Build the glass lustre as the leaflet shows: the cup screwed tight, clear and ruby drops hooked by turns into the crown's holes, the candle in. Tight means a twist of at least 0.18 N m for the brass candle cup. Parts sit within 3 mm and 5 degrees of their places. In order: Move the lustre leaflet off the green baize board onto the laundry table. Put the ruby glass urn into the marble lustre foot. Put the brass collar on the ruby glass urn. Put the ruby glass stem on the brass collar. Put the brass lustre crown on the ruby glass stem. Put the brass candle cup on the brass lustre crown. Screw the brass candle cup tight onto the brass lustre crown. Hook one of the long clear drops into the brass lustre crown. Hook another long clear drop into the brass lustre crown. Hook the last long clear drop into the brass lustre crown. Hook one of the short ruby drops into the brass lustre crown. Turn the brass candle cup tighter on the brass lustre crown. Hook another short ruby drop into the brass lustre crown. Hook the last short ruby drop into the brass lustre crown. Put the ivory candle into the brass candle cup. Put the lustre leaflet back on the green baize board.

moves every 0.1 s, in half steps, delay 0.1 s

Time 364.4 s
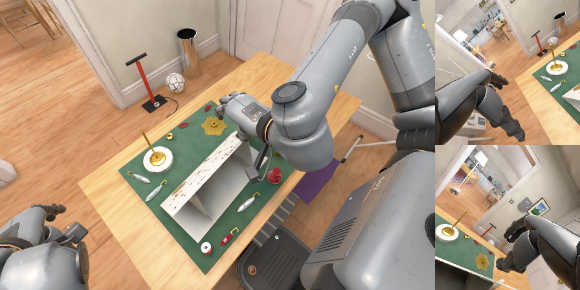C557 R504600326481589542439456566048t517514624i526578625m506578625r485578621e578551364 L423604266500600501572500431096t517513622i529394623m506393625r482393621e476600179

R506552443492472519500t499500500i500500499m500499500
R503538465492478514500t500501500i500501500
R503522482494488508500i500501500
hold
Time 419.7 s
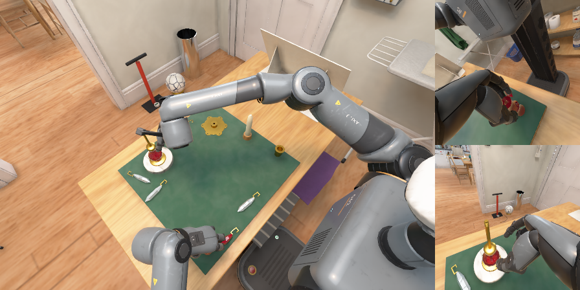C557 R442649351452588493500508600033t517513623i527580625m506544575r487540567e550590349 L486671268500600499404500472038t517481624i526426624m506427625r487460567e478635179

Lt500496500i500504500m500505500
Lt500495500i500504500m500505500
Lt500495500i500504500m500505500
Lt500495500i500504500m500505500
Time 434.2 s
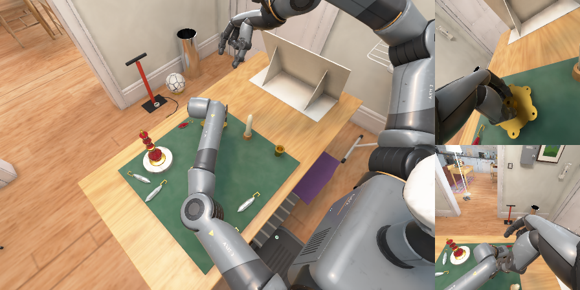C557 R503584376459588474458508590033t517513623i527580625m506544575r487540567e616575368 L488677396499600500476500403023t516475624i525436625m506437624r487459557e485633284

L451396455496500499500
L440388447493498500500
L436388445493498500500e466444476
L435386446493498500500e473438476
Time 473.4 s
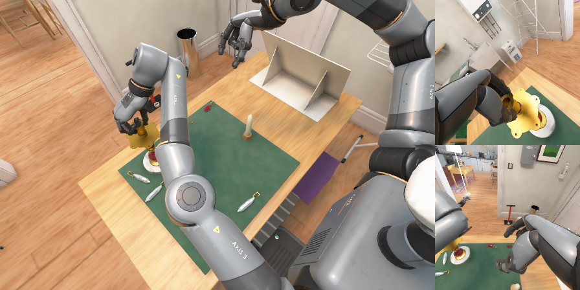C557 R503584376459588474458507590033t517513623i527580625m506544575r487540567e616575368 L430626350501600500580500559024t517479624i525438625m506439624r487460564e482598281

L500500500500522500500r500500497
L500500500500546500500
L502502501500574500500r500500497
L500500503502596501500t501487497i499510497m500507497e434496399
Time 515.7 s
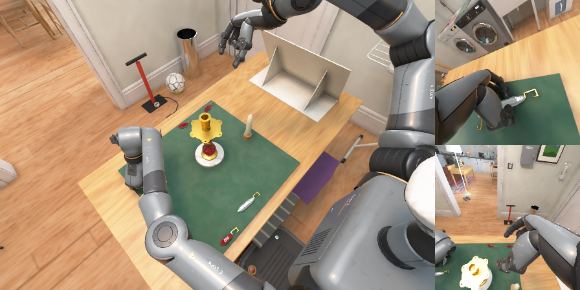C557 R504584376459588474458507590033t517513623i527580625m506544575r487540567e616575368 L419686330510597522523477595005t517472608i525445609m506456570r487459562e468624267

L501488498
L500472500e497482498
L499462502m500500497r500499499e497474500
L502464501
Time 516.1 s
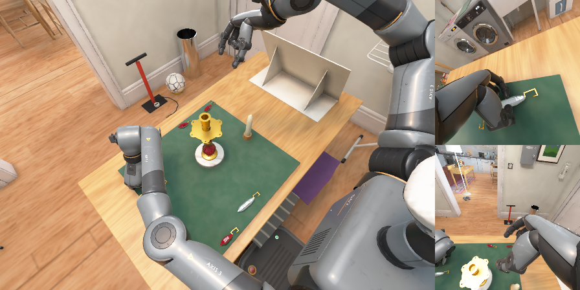C557 R503584376459588474458508590033t517513623i527580625m506544575r487540567e616575368 L419683330510597522523477595006t517472608i525444609m506456567r487459559e468622267

L502478501
hold
L500500500
hold
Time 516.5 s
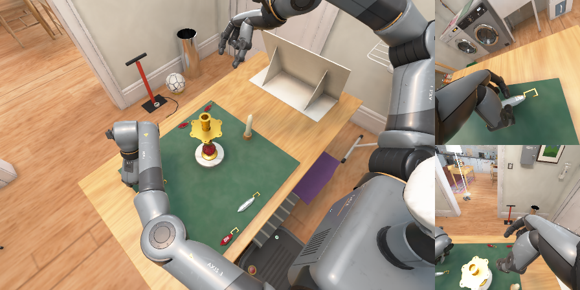C557 R503584376459588474458507590033t517513623i527580625m506544575r487540567e616575368 L419679330510597522522477595006t517472608i525444609m506456565r487458558e467619266

hold
L498496506506510499500
L497492515512524497500
L494490525522540493500
L495488541531552490500
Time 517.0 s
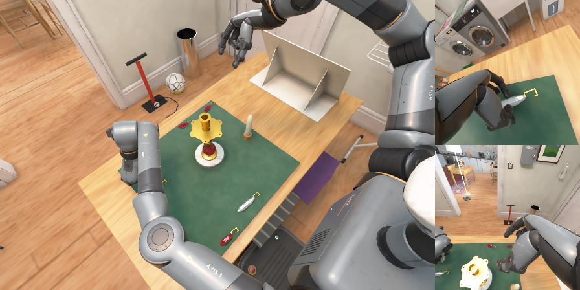C557 R503584376459588474458507590033t517513623i527580625m506544575r487540567e616575368 L419678332513596525530472591006t517472608i525444609m506456565r487458558e466619265

L498486555544558490500
L504486567553560488500
L515484575561556487500
L526482580568550487500
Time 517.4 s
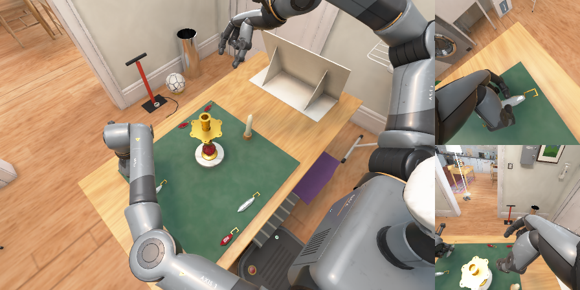C557 R503584376459588474458507590033t517513623i527580625m506544575r487540567e616575368 L420675344535584542559446560006t517472608i525444609m506456565r487458558e463620259

L542480579571544489500e489534460
L557476575576538493500e488538452
L573470567581530496500e489552440
L585464553582524502500
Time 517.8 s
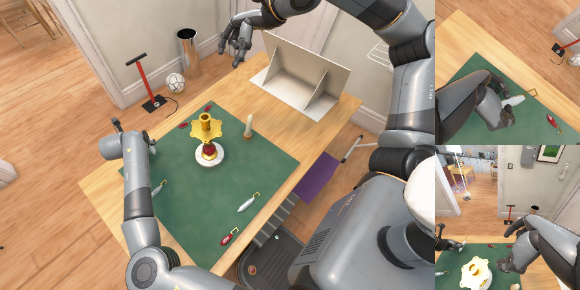C557 R503584376459588474458507590033t517513623i527580625m506544575r487540567e616575368 L429670362559553561565424503006t517472608i525444609m506456565r487458558e461626251

L597460537580520508500
L605456521581518514500
L603456504575514519500
L592458492565510522500
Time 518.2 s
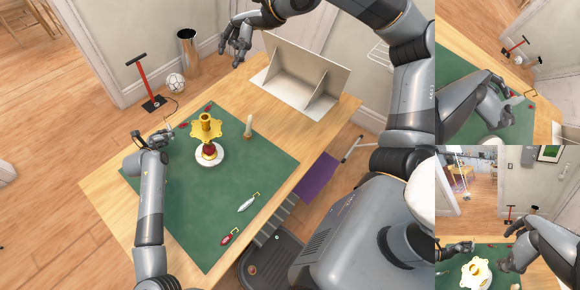C557 R503584376459588474458508590033t517513623i527580625m506544575r487540567e616575368 L450660371569516571565442451006t517472608i525444609m506456565r487458558e461641237

L571468489549506518500
L547480492532504510500
L525490496517502504500
hold
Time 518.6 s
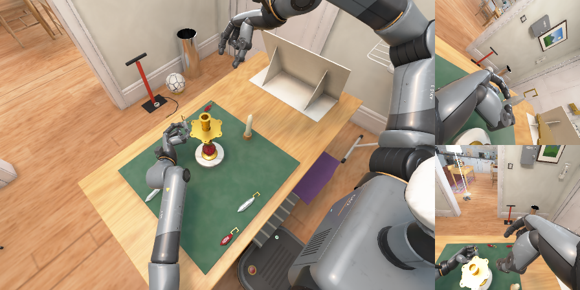C557 R503584376459588474458507590033t517513623i527580625m506544575r487540567e616575368 L465653369571500570567473431006t517472608i525444609m506456565r487458558e465651229

hold
L501498498
hold
hold
hold
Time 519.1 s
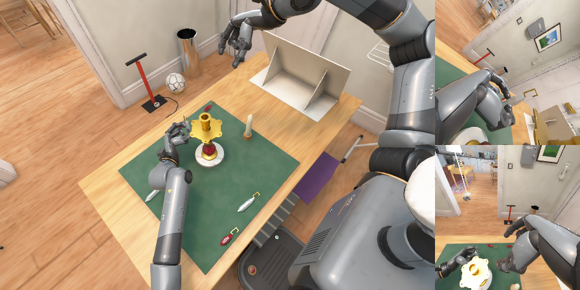C557 R503584376459588474458507590033t517513623i527580625m506544575r487540567e616575368 L467652369572498570567475430006t517472608i525444609m506456565r487458558e465652229

L503500500
L507500497
L509502494499498502500e497496493
L512500494e499498492
L511498495498500499500
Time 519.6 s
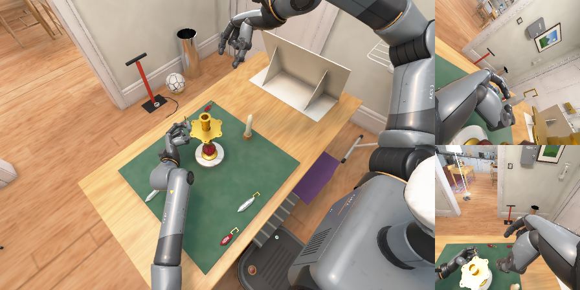C557 R503584376459588474458507590033t517513623i527580625m506544575r487540567e616575368 L468653368571499570568475431006t517472608i525444609m506456565r487458558e465651228

L511500495
L511502495
L512500494
L512498494
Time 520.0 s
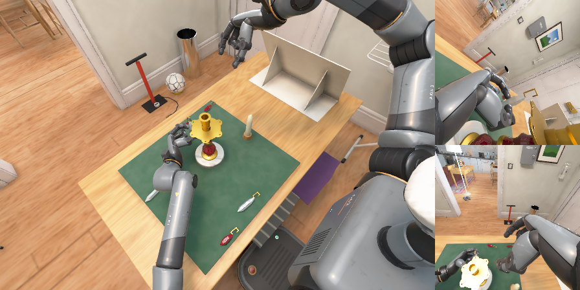C557 R503584376459588474458507590033t517513623i527580625m506544575r487540567e616575368 L470653367571499570568474431006t517472608i525444609m506456565r487458558e466652227

L509498494
L508502496
L508504496
hold
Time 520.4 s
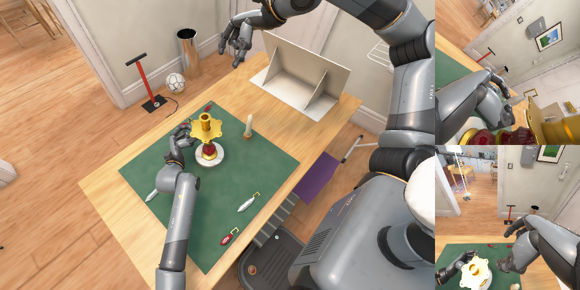C557 R503584376459588474458507590033t517513623i527580625m506544575r487540567e616575368 L472653366571499570568474431006t517472608i525444609m506456565r487458558e467654226

L503504500
L500506500
L500508500
hold
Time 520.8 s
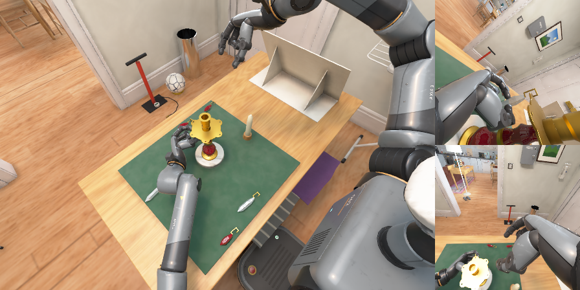C557 R503584376459588474458507590033t517513623i527580625m506544575r487540567e616575368 L472654366571499570568474431006t517472608i525444609m506456565r487458558e467655225

hold
hold
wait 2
L503504500499494502500
L501508498499490502500t501498499i500503499
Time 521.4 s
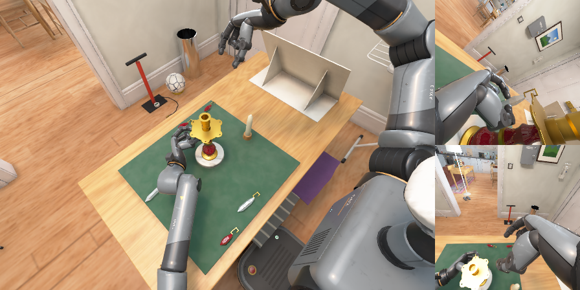C557 R503584376459588474458507590033t517513623i527580625m506544575r487540567e616575368 L472654366571499570568474431006t517472608i525444609m506456565r487458558e467655225

L500506500t500499500i500501500
Lt500501500i500499500
Lt500502500
Lt500503500i500498500
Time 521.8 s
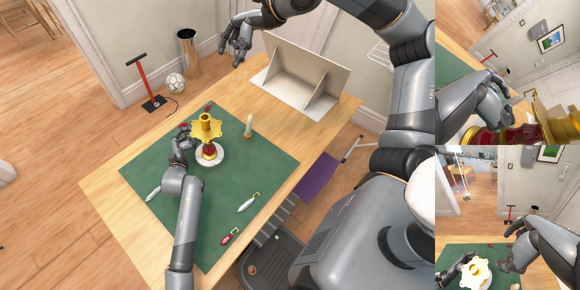C557 R503584376459588474458507590033t517513623i527580625m506544575r487540567e616575368 L472655366568500573571474434006t517472608i525444609m506456565r487458558e471661226

Lt500503500i500497500
Li501492500m500500504r500501503
Lt500500499m500500506r500501505
Lt500498500m500501507r500501506
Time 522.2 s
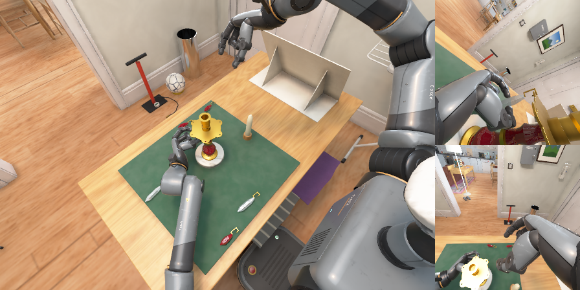C557 R503584376459588474458507590033t517513623i527580625m506544575r487540567e616575368 L472655366568500573571474434011t517475608i525440609m506456566r487459559e471661226

Lt500497500m500500506r500500505
Lr500500503
hold
Lm500500501r500500501
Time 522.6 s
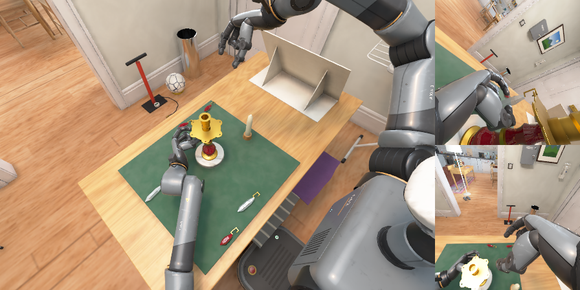C557 R503584376459588474458507590033t517513623i527580625m506544575r487540567e616575368 L472655366568500573571474434011t517473608i526435609m506456574r487460566e471661226

hold
hold
L502500501502508501500
L497500500502516501500
L486502500502516501500e455416505
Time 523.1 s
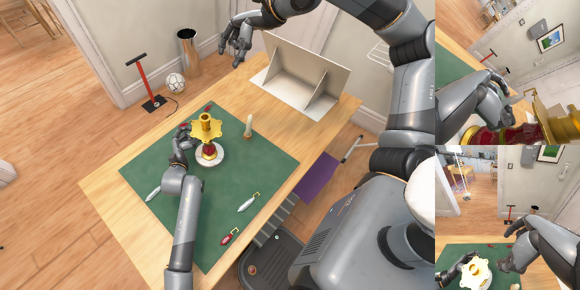C557 R503584376459588474458507590033t517513623i527580625m506544575r487540567e616575368 L473656366570500572569474432011t517472608i526435609m506456575r487460567e469659226

L487500498502516501500e485470511
L500496500502518501500
L503498500500520503500
L500500500500520503500
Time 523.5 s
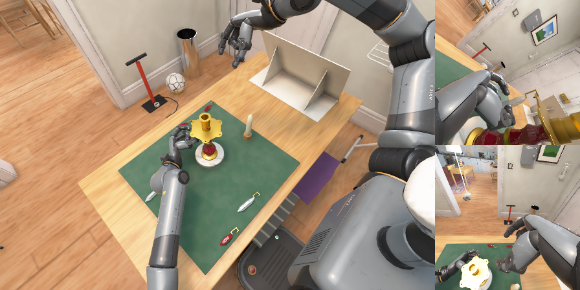C557 R503584376459588474458507590033t517513623i527580625m506544575r487540567e616575368 L472656366578499562560476424011t517472608i526435609m506456575r487460567e465650228

L497500500503528502500
L496502502505538503500
L499500502505536503500
L502500501503528502500t500499500i500502500
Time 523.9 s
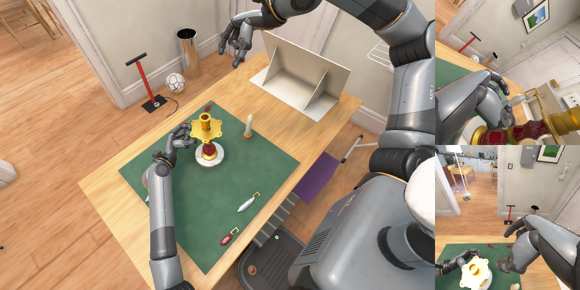C557 R503584376459588474458507590033t517513623i527580625m506544575r487540567e616575368 L472656365590499544543479412011t517472608i526435609m506456575r487460567e469657237

L503500500502516501500t500496500i499505500
hold
Lt500496500i499505500
Li499505500
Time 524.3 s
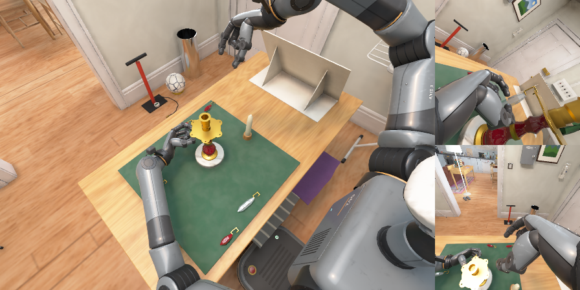C557 R503584376459588474458507590033t517513623i527580625m506544575r487540567e616575368 L472655365595499532531481407006t517470608i525439609m506456575r487460567e470656243

Li499505500
Lt500502499i500501499
Lt501499498i500502498m500500498r500500498
Lm500500497r500500497
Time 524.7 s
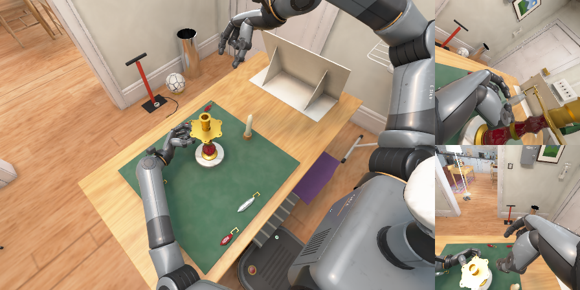C557 R503584376459588474458507590033t517513623i527580625m506544575r487540567e616575368 L472656365595499532531481407004t517469608i525443610m506456575r487460567e470656243

Lt501496499i500503499m500500497
Lm500500497r500500497
L498500499500490500500t500497499
L498500499500480500500m500500498
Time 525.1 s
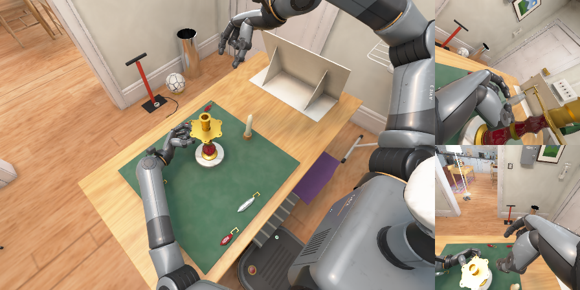C557 R503584376459588474458507590033t517513623i527580625m506544575r487540567e616575368 L472656365595499532531481407004t517469608i525443609m506456571r487459563e470656243

L501500496500476500500r500499499
L502498494500474500500
L502498497500482500500e493494468
hold
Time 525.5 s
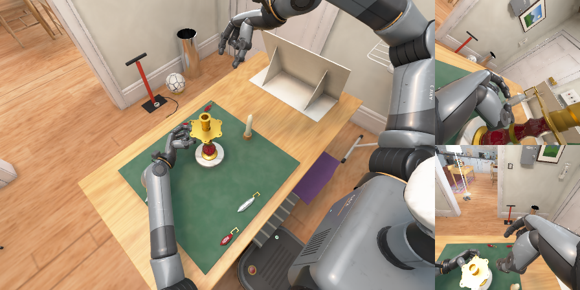C557 R503584376459588474458507590033t517513623i527580625m506544575r487540567e616575368 L472656365588500548547481414004t517469608i525443609m506456569r487459562e469657234

hold
hold
hold
hold
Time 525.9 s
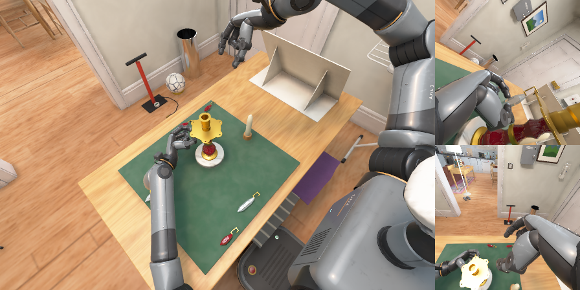C557 R503584376459588474458508590033t517513623i527580625m506544575r487540567e616575368 L472656365587500550549481415004t517469608i525443609m506456569r487459561e468657233

L498500499500496500500
L498500499500492500500t501498500i500502499
Lt500499500i500501500
Lt500501500i500499500
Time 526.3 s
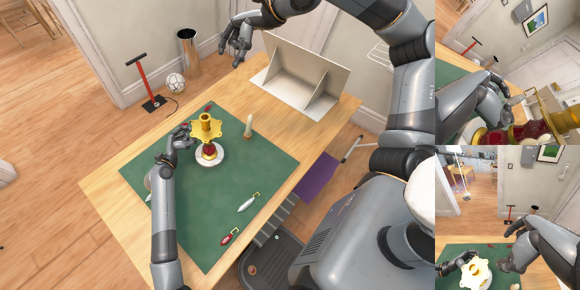C557 R503584376459588474458507590033t517513623i527580625m506544575r487540567e616575368 L471656365585500553552481416004t517469608i525443609m506456569r487459561e468656232

Lt500502500i500498500
L500500500t500503500i500497500
Lt500505500i501492500m500500502r500501502
Lt501502500i501494500m500500504r500501504
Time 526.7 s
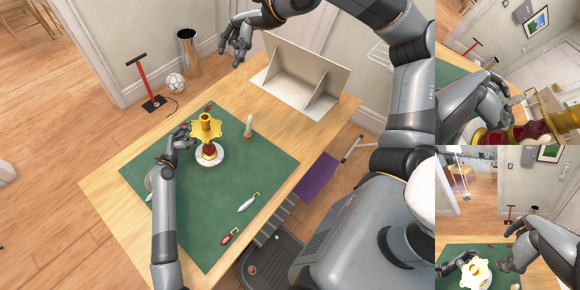C557 R503584376459588474458507590033t517513623i527580625m506544575r487540567e616575368 L471656365585500553552481417006t517471608i525441610m506456569r487459561e468656231

Lm500500504r500501504
Lm500500503
Lm500500502
Lr500500501
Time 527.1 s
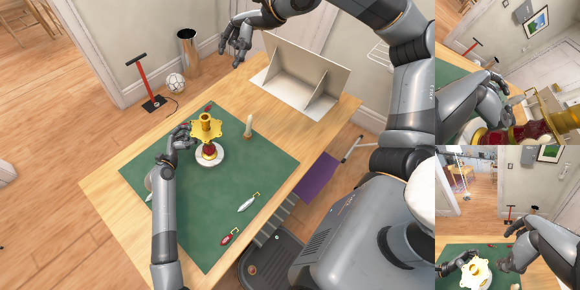C557 R503584376459588474458507590033t517513623i527580625m506544575r487540567e616575368 L471656365585500553552481417011t518473608i526435610m506457574r487460566e468656231

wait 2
L487500491
L472500480498500503500t499502500i500497500
L462504468489498512500t500504500i501496500
L457506457479498527500t500503500
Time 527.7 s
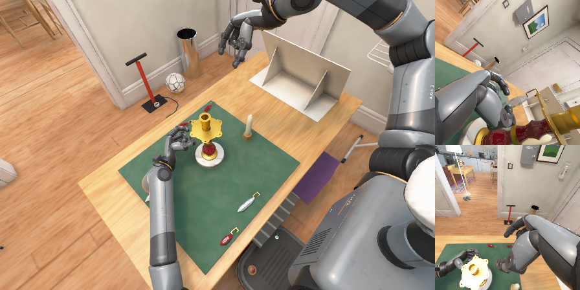C557 R503584376459588474458507590033t517513623i527580625m506544575r487540567e616575368 L469656363585501553552481417012t517473608i526434610m506456575r487460566e468656230

L457510447464498543500i500498499
L459516441452496557500
L458520438446496562500
L460522439443496563500e482408477
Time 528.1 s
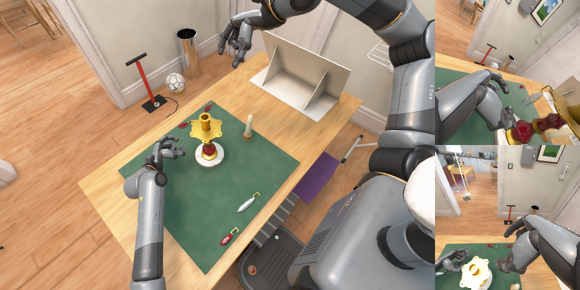C557 R503584376459588474458507590033t517513623i527580625m506544575r487540567e616575368 L459660352578538550561478424016t517476608i526431609m506456575r487460566e461641221

L460522439443494563500
L460524442441494561500
L460528442441496561500
L462530443440496560500
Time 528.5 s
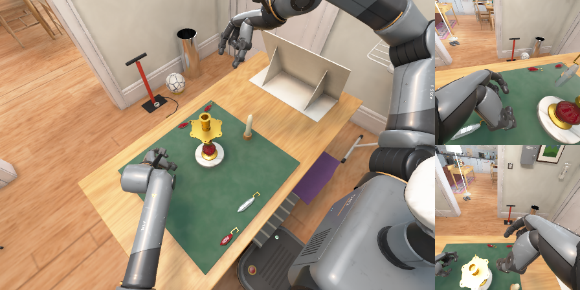C557 R503584376459588474458507590033t517513623i527580625m506544575r487540567e616575368 L449667338546585526574479436016t517476608i526431609m506456575r487460566e458625218

L463532444440496560500
L465534446440496560500
L466534448442496554500e497496549
L469532454446496548500e498498548
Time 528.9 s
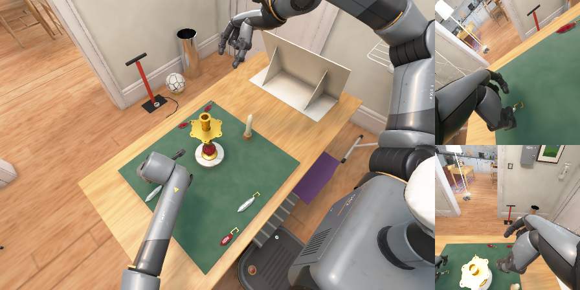C557 R503584376459588474458507590033t517513623i527580625m506544575r487540567e616575368 L438674324503599486583490446016t517476608i526431609m506456575r487460566e457621224

L477526467459498537500
L486520478473498525500
L495508489486500512500
L501504496
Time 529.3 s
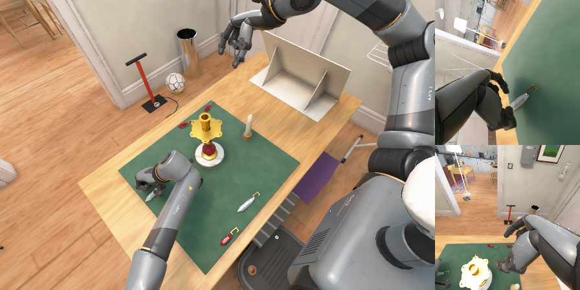C557 R503584376459588474458508590033t517513623i527580625m506544575r487540567e616576368 L431679315477588458586499450016t517476608i526431609m506456575r487460566e457621232

hold
hold
hold
hold
L500512500498500499500
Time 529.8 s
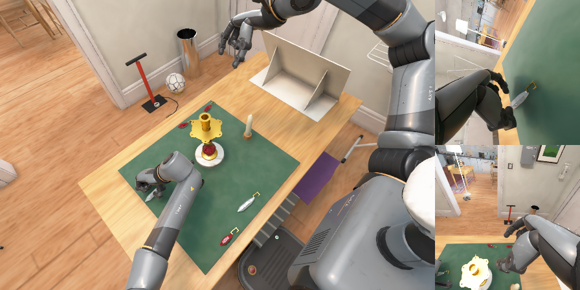C557 R503584376459588474458507590033t517513623i527580625m506544575r487540567e616576368 L431679314475586456586499449016t517476608i526431609m506456575r487460566e457622232

L500522500
L499524502
L497520500
L498518499
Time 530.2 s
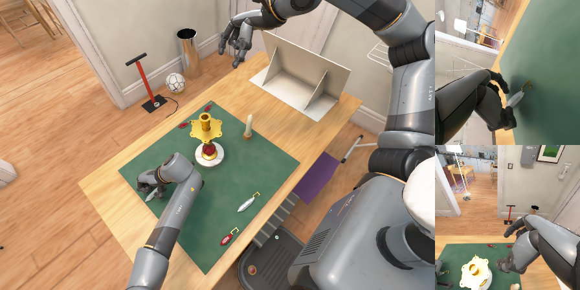C557 R503584376459588474458507590033t517513623i527580625m506544575r487540567e616576368 L431683314475586455586498449016t517476608i526431609m506456575r487460566e457623233

L501516498
hold
hold
L502502501t500497500i500502501
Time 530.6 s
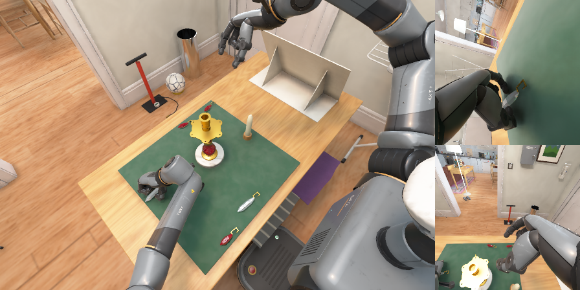C557 R503584376459588474458507590033t517513623i527580625m506544575r487540567e616576368 L431686314475586456586498449016t517476608i526431608m506456575r487460566e458625233

Lt500495500i500504501
L500502500i500504501
Li500505500
Li500505500
